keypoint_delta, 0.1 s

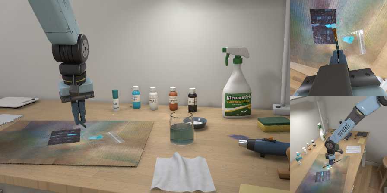R -216 269 883, -3 98 19, 93 -5 37, 8. Camera 357, -1 23 97, 100 5 0

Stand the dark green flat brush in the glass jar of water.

R503482508517503487502503483
